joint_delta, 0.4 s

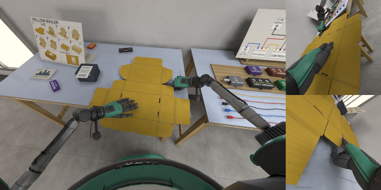R joints 26 45 -31 77 86 -44 -78, 550 -272 770, 35 -2 -94, 40 91 13, 0, tips 33 78 95, 26 143 97, 5 40 64, -10 37 59, -22 37 54. L joints -5 33 -21 114 58 -50 -53, 379 89 777, 22 -16 -96, -35 91 -23, 29, tips 56 -103 74, 27 -144 97, 4 -150 106, -17 -145 97, -40 -123 85. Torso joints 292. Base. Head -5 50. Camera 109 -6 1337, 58 -6 -81, -9 -100 1

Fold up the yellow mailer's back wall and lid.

R500500500501500500502501t501501500i500501500m500499500r500500500l500500500 L484353467431279605619501t500500500i500500500m500497496r500500501l500500501 B500500500
